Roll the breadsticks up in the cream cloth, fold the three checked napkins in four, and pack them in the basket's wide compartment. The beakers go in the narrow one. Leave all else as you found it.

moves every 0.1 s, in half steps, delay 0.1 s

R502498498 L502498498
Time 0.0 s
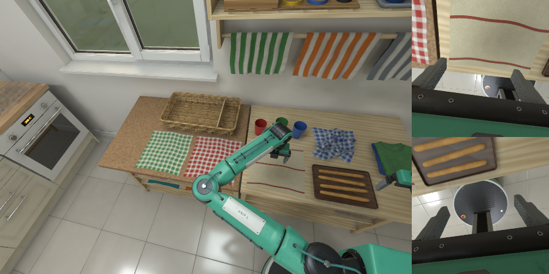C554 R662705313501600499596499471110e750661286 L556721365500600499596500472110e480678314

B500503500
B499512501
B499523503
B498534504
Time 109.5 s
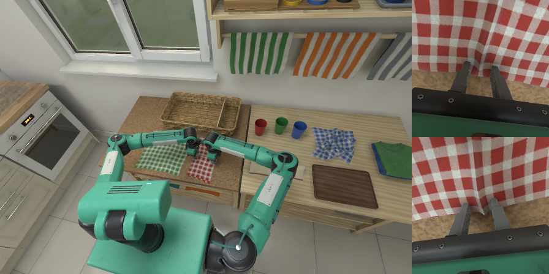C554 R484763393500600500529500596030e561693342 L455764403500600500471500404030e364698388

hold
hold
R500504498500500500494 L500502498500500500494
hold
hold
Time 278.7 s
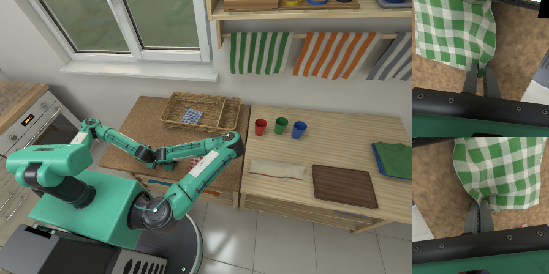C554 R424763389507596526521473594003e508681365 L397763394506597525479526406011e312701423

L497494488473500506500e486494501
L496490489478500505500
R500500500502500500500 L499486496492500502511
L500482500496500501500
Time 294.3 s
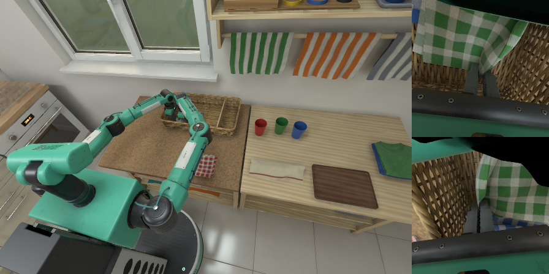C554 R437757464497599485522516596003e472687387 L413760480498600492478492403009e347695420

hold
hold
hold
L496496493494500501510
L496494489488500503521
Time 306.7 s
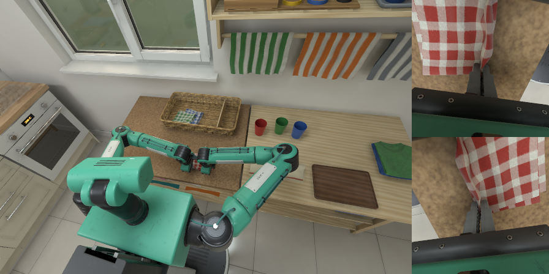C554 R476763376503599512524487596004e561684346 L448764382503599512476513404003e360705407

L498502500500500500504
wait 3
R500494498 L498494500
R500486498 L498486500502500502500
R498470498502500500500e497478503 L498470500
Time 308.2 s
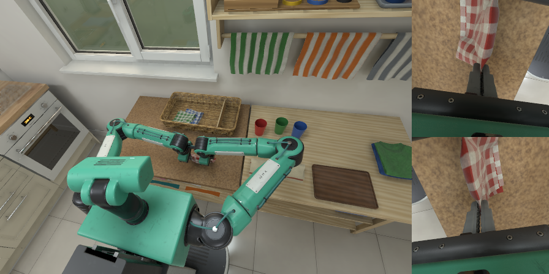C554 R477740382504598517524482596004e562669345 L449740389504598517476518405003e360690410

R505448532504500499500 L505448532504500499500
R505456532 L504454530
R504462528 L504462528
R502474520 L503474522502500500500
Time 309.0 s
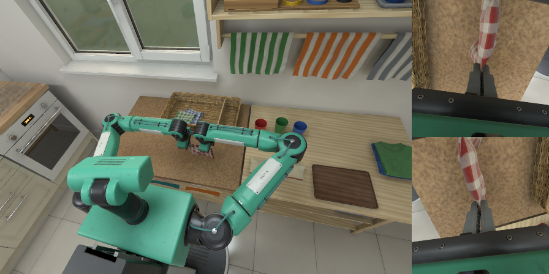C554 R479727392504598519524480595004e561663345 L451727399505598519476520405003e359683411

hold
hold
hold
hold
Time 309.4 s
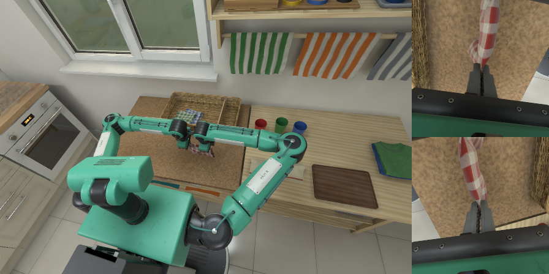C554 R479727392504598519524480595004e561663345 L451727399505598519476520405003e359683411

hold
hold
hold
hold
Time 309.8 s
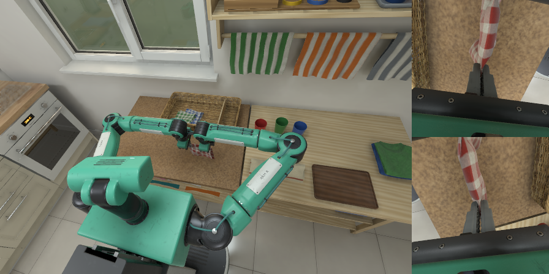C554 R479727392504598519524480595004e561663345 L451727399505598519476520405003e359683411

hold
hold
hold
hold
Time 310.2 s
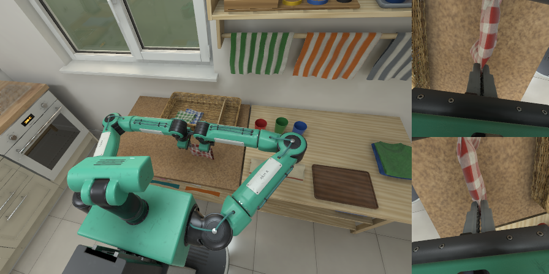C554 R479727392504598519524480595004e561663345 L451727399505598519476520405003e359683411

hold
hold
hold
hold
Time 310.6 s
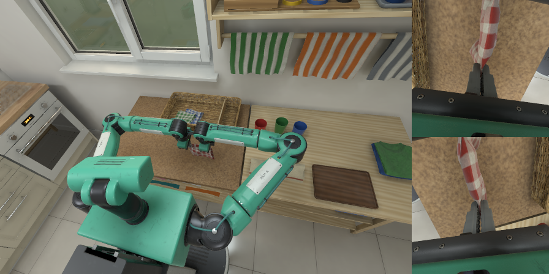C554 R479727392504598519524480595004e561663345 L451727399505598519476520405003e359683411

hold
hold
hold
hold
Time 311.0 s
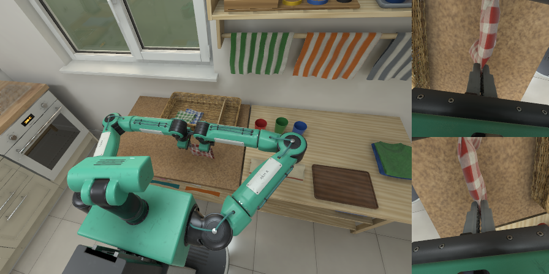C554 R479727392504598519524480595004e561663345 L451727399505598519476520405003e359683411

hold
hold
hold
hold
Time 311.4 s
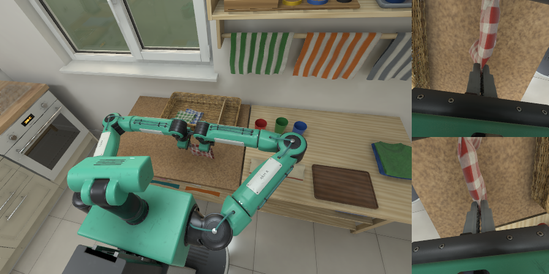C554 R479727392504598519524480595004e561663345 L451727399505598519476520405003e359683411

hold
hold
R498494500 L498492500
R499488504 L499486504
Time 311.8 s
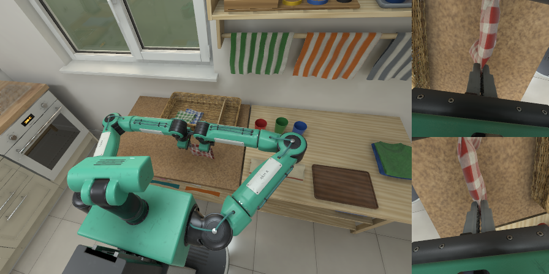C554 R479726392504598519524480595004e561663345 L451726399505598519476520405003e359683411

R499478513e493484504 L499478513
R500468518502500498500 L498470521
R500460529 L498460529502500500500
R500454537502500500500 L500454537
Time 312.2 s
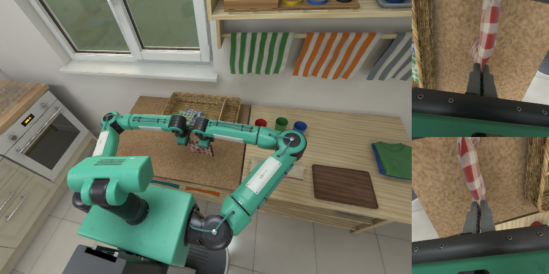C554 R479720397505598520524480595004e559659346 L451720404505598520476520405003e358679411

R500450549 L500452549504500499500
R502450559504500499500 L502450559e496468499
R504454569 L504454569504500499500
R506458576504500499500 L506458576
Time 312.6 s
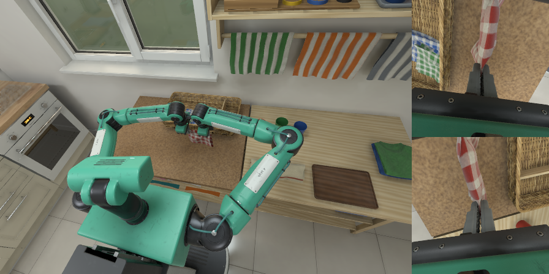C554 R479710410505598521523478595004e555656349 L452710417505598522476522405003e358673411

R508466584506500499500e469490525 L507464582504500499500
R510474586e467490526 L510472586506500499500
R510484586506500499500 L510484586
R513492587 L511492588506500499500
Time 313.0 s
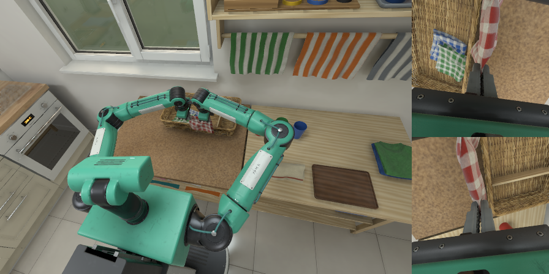C554 R481704429505597524523476594004e548654355 L454704436505597523476524406003e361670411

R515498589506500499500 L513498589
R515502589 L515502589506500499500
R515504587505500497500e452510535 L515502587506500499500e538498498
R515504587507500496500e448508534 L515504587507498496500e541496499
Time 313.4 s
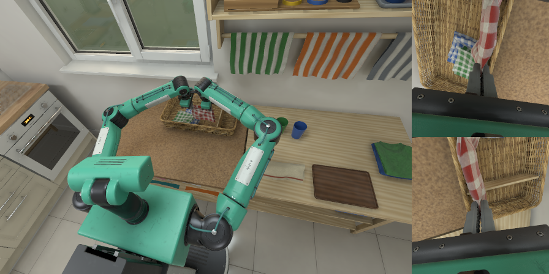C554 R485705449506596526523474594004e539656362 L457705457506596526476527407003e368670411

R516506585510500498500e450518533 L516506585509500496500
R518514584512500497500e448522534 L518512584512500497500
R520526584514500497500 L520524584514500497500
R520536582515500495500 L522536581514500497500
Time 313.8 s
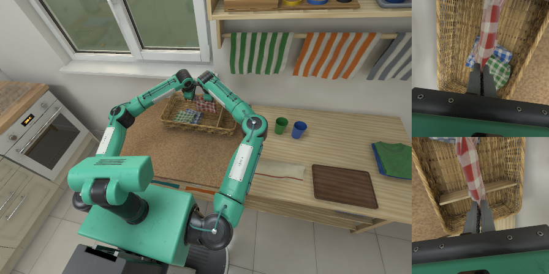C554 R488708469507594532522467592004e528660368 L461708476508594532477533409003e377671410

R517544572513502495500 L519544572514500497500
R515548560512502497500 L517548560514500497500
R512550545510500498500 L512548545512500497500
R511548530507500496500 L509548531508500498500
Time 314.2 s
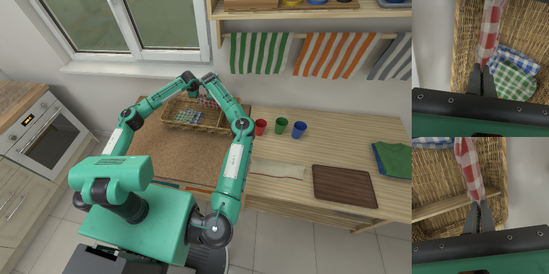C554 R492718483509591539522460589004e519669373 L464719490510591540478541411003e386676409

R506542519505500497500 L506542519506500499500
R503536512 L504536511
R501524506504500499500 L503524505
R502516500 L500514502502500500500
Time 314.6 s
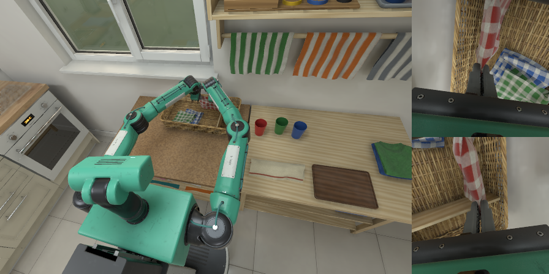C554 R493727487510590542522457588004e516674375 L465727494510590542478543412003e390681409

R501508496 L499510496
R498508492500500500500e493504504 L498508490500500500500
R497516486498500500500e498506500 L495514485498500500500
R495522478496500501500e504514499 L494522481496500501500
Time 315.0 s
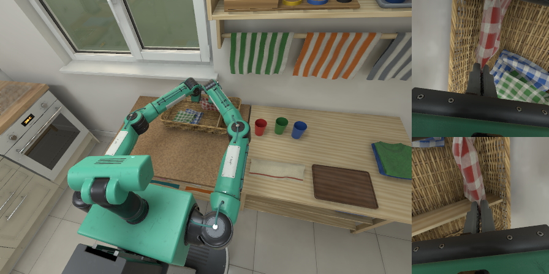C554 R493730486510590542522457588004e517674374 L465730493510590542478543412003e388682409

R494530471492500502500e504516499 L494528471492500502500e496514501
R490530463488500503500 L490528463488500503500e492510502
R488530455485500505500 L487528458484500503500
R488528453481500506500 L488530453480500504500
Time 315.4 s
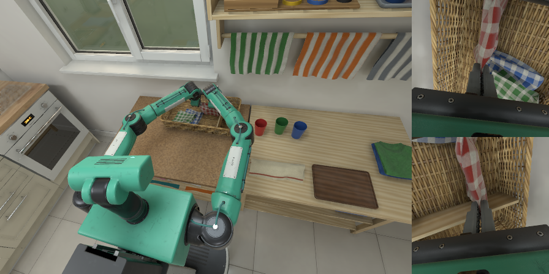C554 R491737478508594534523465591004e521677373 L463737486508594534477535409003e385685410

R488530455478500505500 L488530453478500505500
R489530459480500504500 L489530459480500504500
R492518473488500503500 L491518475488500503500
L496504491
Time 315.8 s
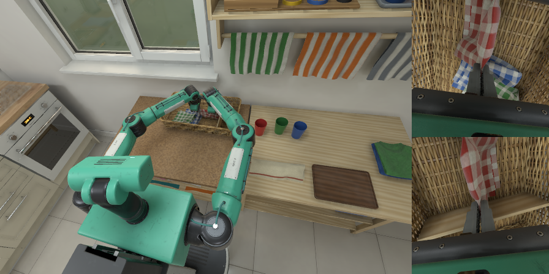C554 R489743471505598522524478595004e522680373 L461743478506597522477522405003e384688409

hold
hold
R500498498
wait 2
R494516481492500502500 L494514481493500504500
R491532465482500504500 L491532465483500506500
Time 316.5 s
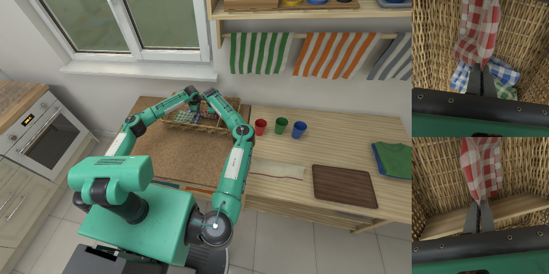C554 R489743470505598521524479595004e521681373 L461743478505598521477521405003e384689409

R490538461479500507500 L490540461478500505500
R490538461479500507500 L490538461478500505500
R490538461478500505500 L490536461478500505500
R490536461478500505500e477520505 L490536463479500507500
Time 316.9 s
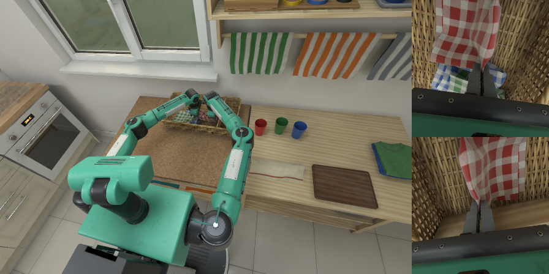C554 R486752462501600505524495597004e520686373 L459752470502600505476505403003e385694409

R491530467482500504500 L491532469483500506500e523514493
R495522477486500503500 L493522475486500503500e515508495
R496516482488500503500 L494514481490500502500
R497510486492500502510 L495510487492500502511
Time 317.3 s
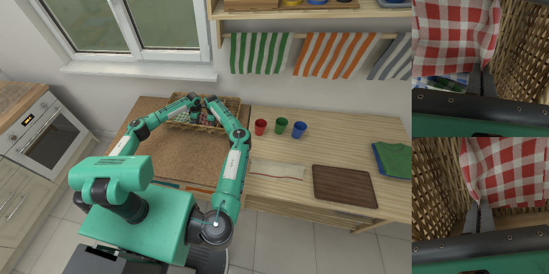C554 R485759457498600492524508597004e517689374 L457759464498600493476492403003e387696408

R497502488494500501500 L498502490492500502500
R497496486492500502513 L497496488492500502524
R497494484488500503500 L497494484490500502500
R496494482488500503513 L494494483488500503537
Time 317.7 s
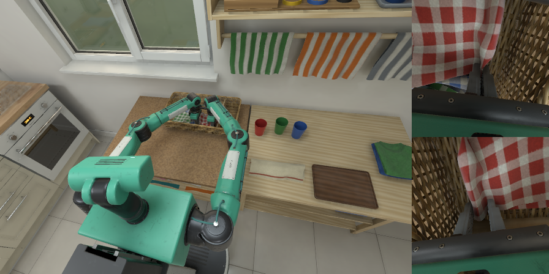C554 R484759454497599486524514596027e515690374 L457759462497599486476486404003e389697407

R494494483488500503500 L496494482488500503500
R497494484490500502500 L497494484491500504500
R498494490494500501500 L496494491495500503500
hold
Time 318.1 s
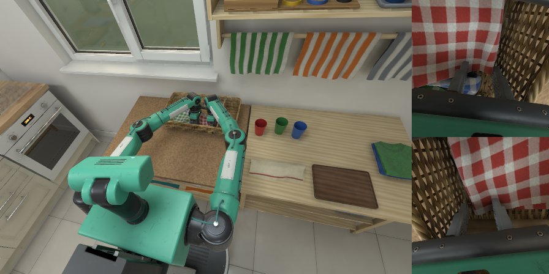C554 R483759452495597478523522595040e513690375 L456759459495598479477478405040e391696407

R499498496
L499498496
R502496498 L499496496
R502488498 L500488498
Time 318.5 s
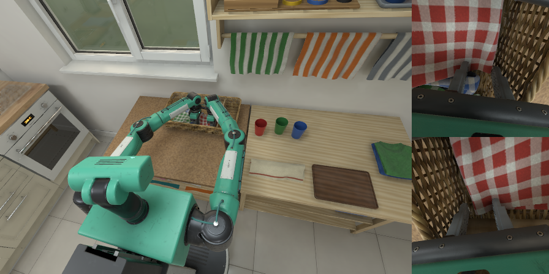C554 R484758452495597478523523594040e512690375 L456758459495597478477478405040e391696407

R500474500 L500476500
R502456502 L500458502
R502440502502500500500 L498442502
R502434500508500498500 L498436500506500499500
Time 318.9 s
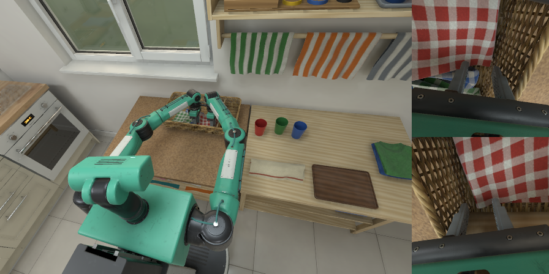C554 R484750453495597478523522595040e514686375 L456750460495597478477478405040e391692407

R503432497514500497513 L498436498513500495513
R502434491516500497500e543458489 L493434495517500494500e456468514
R502434489518500496513 L492436491518500496519
R501436487518500496500 L492438490518500496500
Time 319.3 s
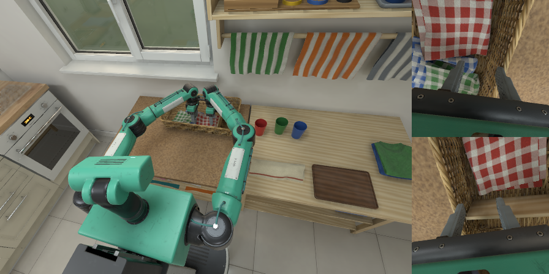C554 R485735452498599490524510597065e524676372 L455736459498599490476490403065e381686410

R501440487516500497505 L492442490516500497505
R502452491512500497500 L494454493511500496500
R503468495508500498500 L495470495507500496500
R500486498 L498486498
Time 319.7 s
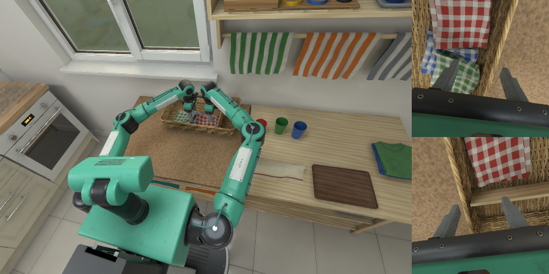C554 R485725450500600500524500597070e531671368 L454726458500600500476500403070e374682411

R500494498 L500494498
hold
hold
B500499499
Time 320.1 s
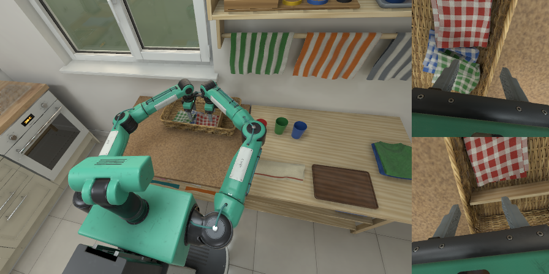C554 R485725450500600500524500597070e531670368 L454726458501600500476500403070e374682411

B502494494
L500498498 B504485486
B507473476
B510463466
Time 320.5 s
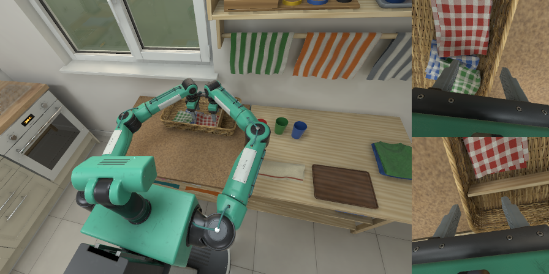C554 R498725447501600500528500596070e542670364 L467726457501600500472500404070e387682413

B512454458
B512447452
B513442448
B514439444
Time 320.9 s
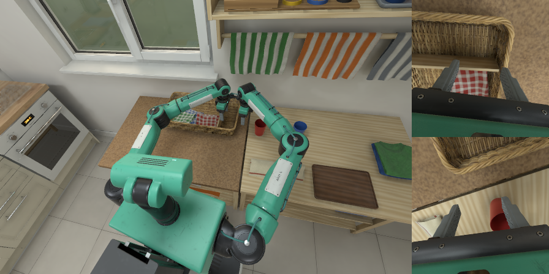C554 R546725433500600500542500591070e576670344 L517726447501600500458500409070e430682415

B515437442
B515438443
B514441446
B512447451
